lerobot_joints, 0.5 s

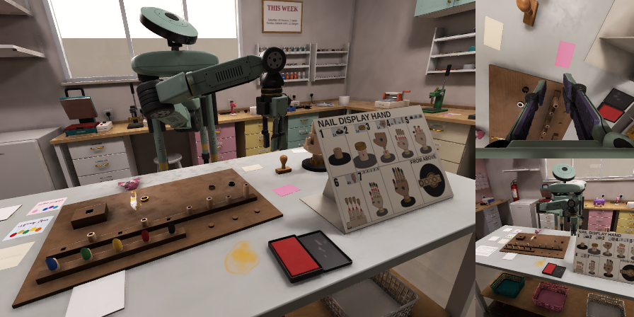R joints 27 108 -75 96 -68 103 -36, 664 206 175, -2 0 -100, 94 35 -2, 30. Torso joints 609. Base. Camera 1282 -126 378, -89 31 -34, 34 94 -6
{"j1.pos": 26.8, "j2.pos": 108.5, "j3.pos": -74.5, "j4.pos": 96.3, "j5.pos": -68.0, "j6.pos": 102.6, "j7.pos": -35.9, "grip.pos": 25, "t1.pos": 609.2, "forward.pos": 0.0, "left.pos": 0.0, "turn_left.pos": 0.0}

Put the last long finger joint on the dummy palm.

{"j1.pos": 38.5, "j2.pos": 104.1, "j3.pos": -76.9, "j4.pos": 97.7, "j5.pos": -72.3, "j6.pos": 101.6, "j7.pos": -46.7, "grip.pos": 25, "t1.pos": 609.4, "forward.pos": 0.0, "left.pos": 0.0, "turn_left.pos": 0.0}
